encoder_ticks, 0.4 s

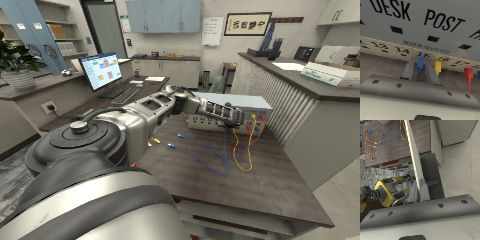R joints 131 66 -121 81 -42 88 -35, 452 -323 329, 4 58 -82, 77 -54 -35, 4. L joints 81 39 -105 68 43 -63 95, 635 385 65, 49 49 -72, 70 -71 0, 28. Torso joints 464. Base. Head 55 35. Camera 91 72 504, 47 67 -57, 82 -57 0
3535,2794,670,2975,1574,3048,1652,4,2964,2496,858,2818,2532,1327,3127,28,464,0,0,2048,2674,2447

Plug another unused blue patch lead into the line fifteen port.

3535,2793,671,2972,1578,3052,1653,0,2972,2505,861,2847,2531,1308,3133,28,464,0,0,2048,2674,2447
